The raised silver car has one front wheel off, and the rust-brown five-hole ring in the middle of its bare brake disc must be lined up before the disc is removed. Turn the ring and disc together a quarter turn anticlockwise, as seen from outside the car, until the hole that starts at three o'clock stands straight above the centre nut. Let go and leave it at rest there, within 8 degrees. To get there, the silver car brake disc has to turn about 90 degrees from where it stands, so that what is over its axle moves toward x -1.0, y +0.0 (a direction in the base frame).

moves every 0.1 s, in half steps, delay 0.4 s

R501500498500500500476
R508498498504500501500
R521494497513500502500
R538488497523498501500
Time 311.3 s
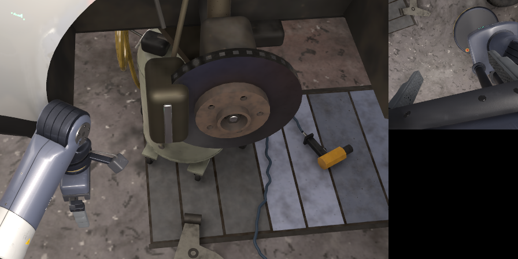C553 R450740389500600501511501401110e414710318

R554484498532498500500
R564482502536498500500
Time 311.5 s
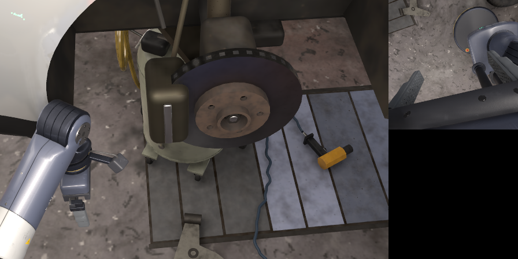C553 R450740389500600501511501401103e414710318

R569482505538498501500
R567480509538498501500
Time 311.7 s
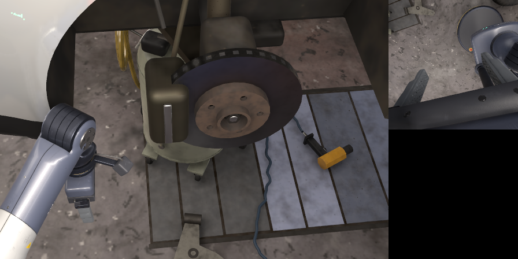C553 R453739389500600507511507401086e413711317

R567480511538498501500
R568480514539498500500
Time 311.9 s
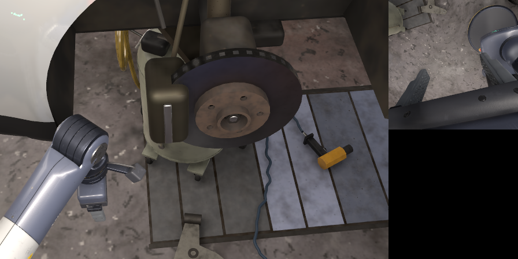C553 R459737389499598520512520403086e411711316

R568478514539498500500
R566478516538498501500
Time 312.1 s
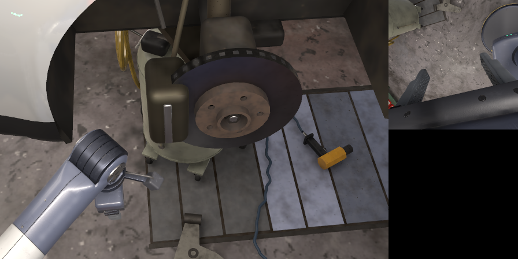C553 R466735390498594533513533407086e410711317

R567478519538498501500
R566476520538498501500
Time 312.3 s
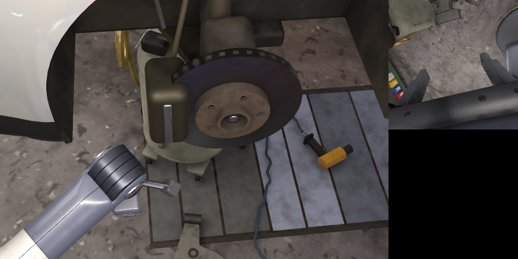C553 R474733391497589546514546412086e410711319

R564476519538498501500
R563476521539498502500
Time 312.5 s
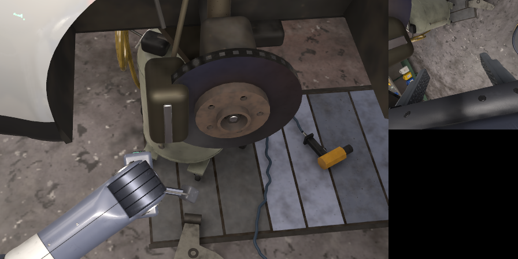C553 R481730393497581559515558420086e412710321

R563476521538500501500
R562476522538500501500
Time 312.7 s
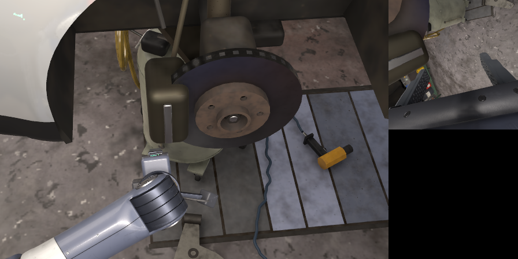C553 R488728395495572569515569429086e416710323

R561474524538498501500
R563474525538498501500
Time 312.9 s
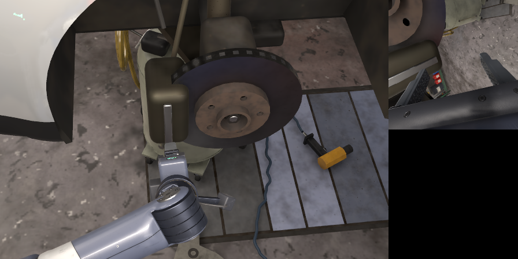C553 R495725398494561579515579440086e420710325

R563474525539498502500
R556476524539498502500
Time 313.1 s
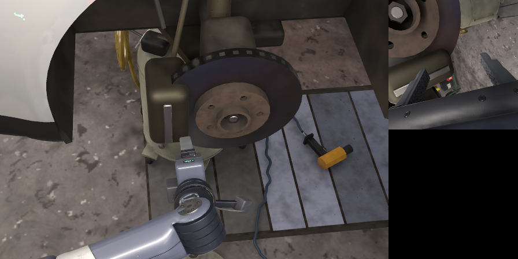C553 R502723400493550586515586452086e425711327

R548478522539498500500
R538480518533500501500
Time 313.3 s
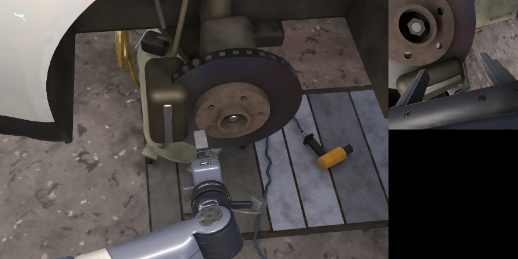C553 R509720403492537592514592464086e431711328

R527484513526500501500
R514490507516500501500
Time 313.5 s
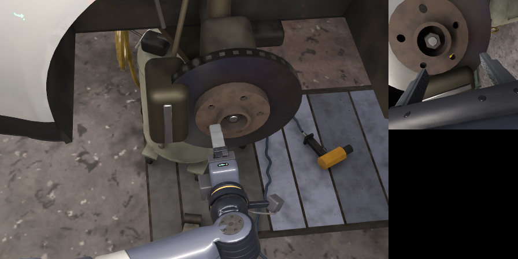C553 R515717406490523597514597478086e438713329

R503496502507500500500
hold
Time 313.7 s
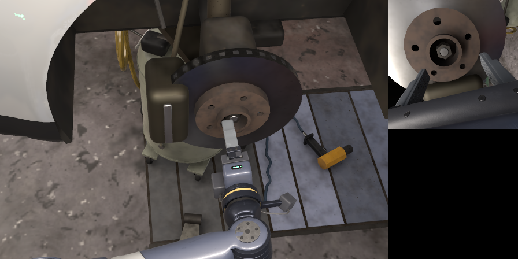C553 R521715409490510599514599492086e444714330

hold
hold
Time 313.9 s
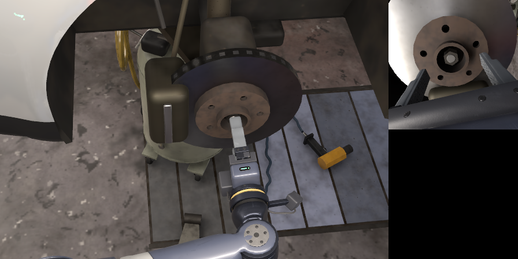C553 R523714410490502599513599500086e447716331

hold
R498498496
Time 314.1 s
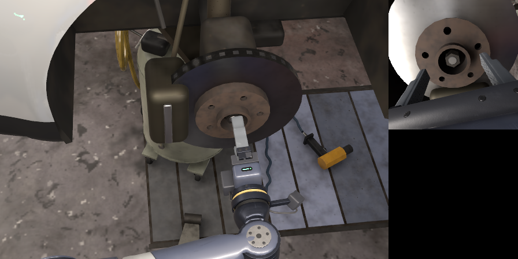C553 R524714410490500599513599501086e448716332

hold
R498498496
R497498498
hold
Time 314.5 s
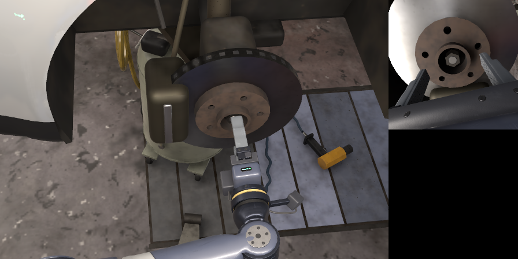C553 R523714410490500599513599501086e448716332

hold
R496498509
R493496522
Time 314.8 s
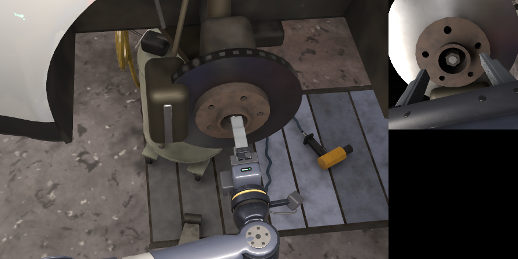C553 R523713410490500599513599501086e448716332

R492498530
R493498532
R494498527
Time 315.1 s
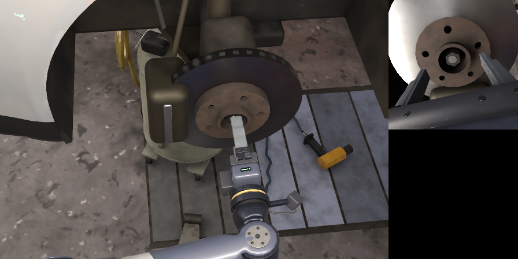C553 R523713410490500599513599501086e448716332

R495498521500500500460
R495498514500500500460
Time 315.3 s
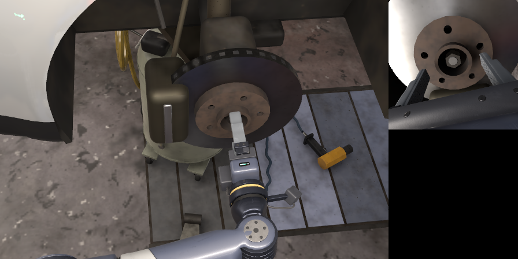C553 R523713414490500599513599501086e448716332

R497498508500500500460
R498498503500500500460
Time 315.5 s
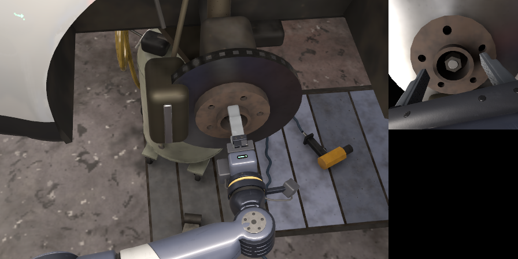C553 R522713417490500599513599501086e448716333

R498498499500500500460
R498498499500500500490
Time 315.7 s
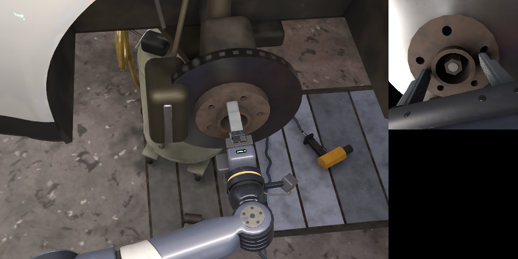C553 R522713420489500599513599501078e448716334

R498498499500500500490
R498498499500500500490
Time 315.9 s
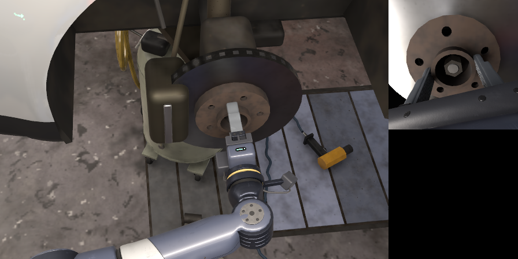C553 R522713420489500599513599501065e448716335

hold
hold
hold
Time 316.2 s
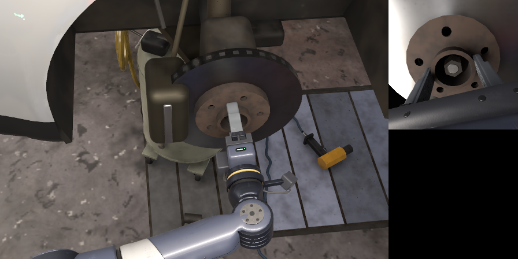C553 R522713420489500599513599501065e448716335

R498498499502500494500
R497498501502500487500
R498498503502500475500
R497498508503500466500
R498498511503500466500
R495498514502500468500
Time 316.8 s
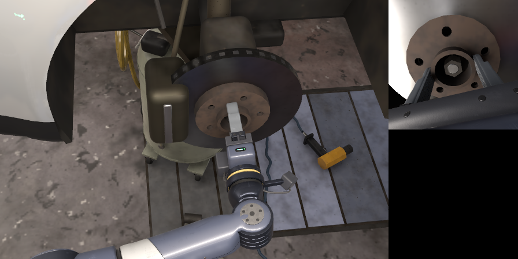C553 R522713420489500599515599502065e448716335

R497498515502500468500
R496498517503500466500
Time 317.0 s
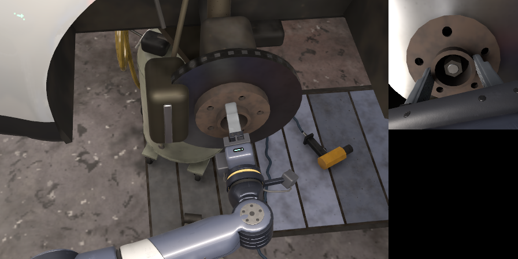C553 R522713420490500599524597503065e448716335

R496498517502500468500
R496498517502500468500
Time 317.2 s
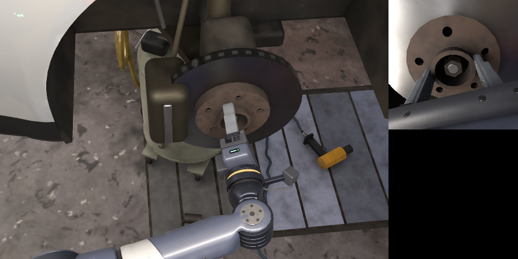C553 R522713420489500599536593504065e448716335

R496498517502500468500
R496498517502500468500
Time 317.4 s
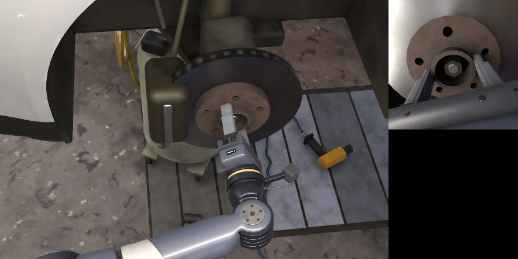C553 R522713420489500599546589505065e448716335

R496498517502500468500
R496498517502500468500
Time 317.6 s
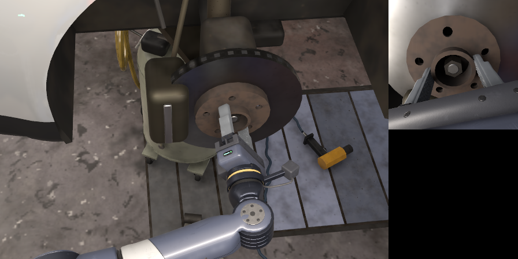C553 R522713420489500599556582506065e449716335

R496498517502500468500
R496498517503500471500
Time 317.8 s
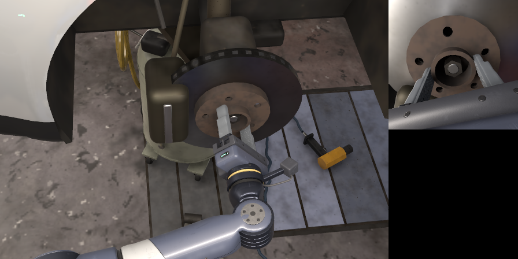C553 R522713420489500599566575507065e449717335

R496498517503500471500
R496498517502500468500
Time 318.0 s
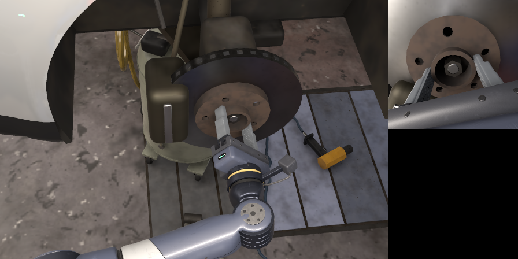C553 R522713420489500599574567508065e449717335

R496498517502500468500
R496500517502500468500
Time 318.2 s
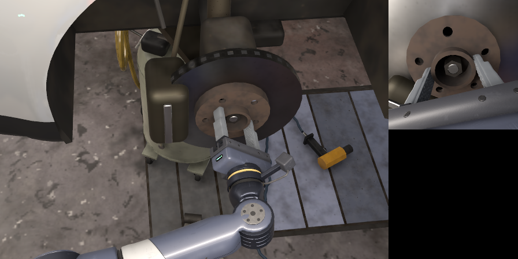C553 R522713420489500599581558509065e449717335

R496500517502500468500
R496500517504500469500
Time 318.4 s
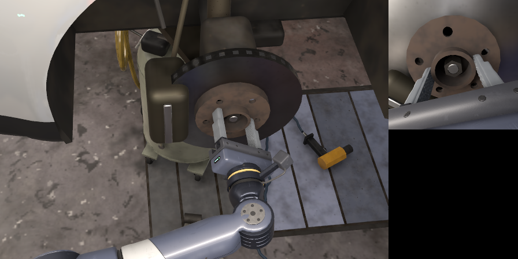C553 R522713420489500599587548510065e449717335

R496500517503500471500
R496500517503500471500
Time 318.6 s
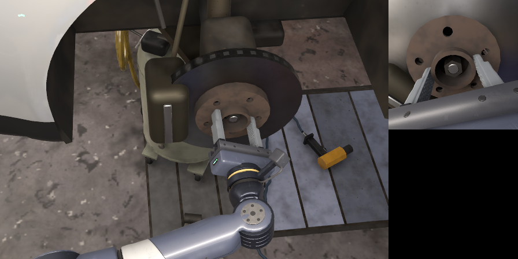C553 R522713420489500599592537510065e449717335

R496500517502500468500
R496500517502500468500
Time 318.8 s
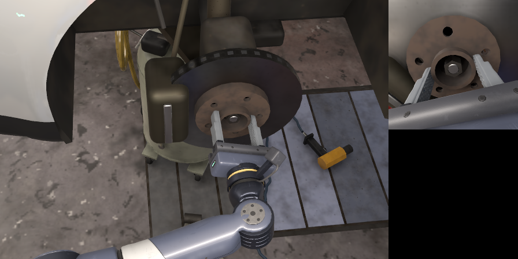C553 R522713420489500599596526511065e449717335

R496500517502500468500
R496500517503500471500
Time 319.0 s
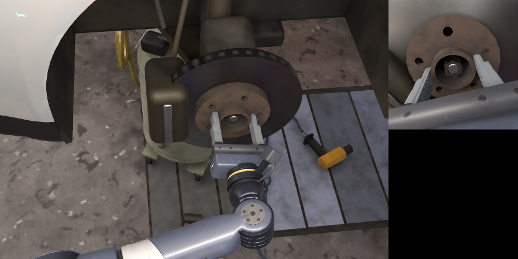C553 R522713420489500599598516511065e449717335

R496500509502500475500
R498500503501500481500
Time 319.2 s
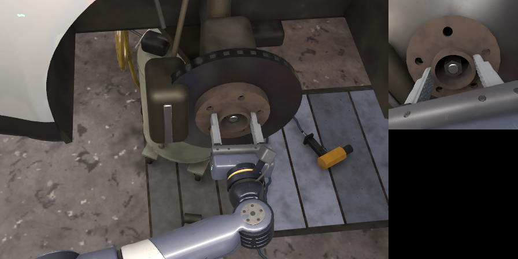C553 R522713420489500599599503511065e449717335

R497500501
hold
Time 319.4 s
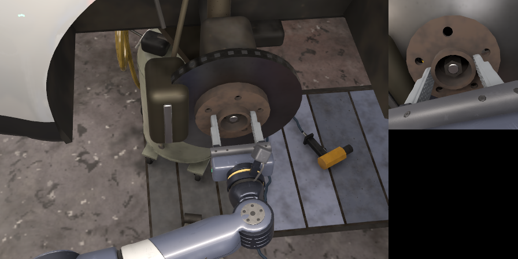C553 R522713420489500599599492511065e449717335

hold
R498500503499500497510
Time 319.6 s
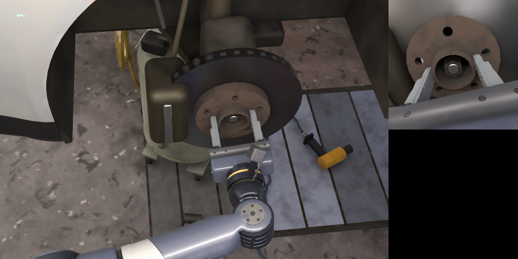C553 R522713420489500599598484511065e448716335

hold
R496500502
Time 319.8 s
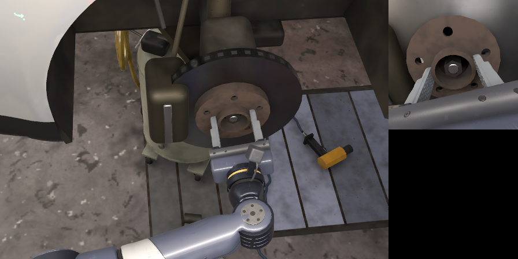C553 R522713420489500599598482511065e448716335

hold
R497498493500500500510
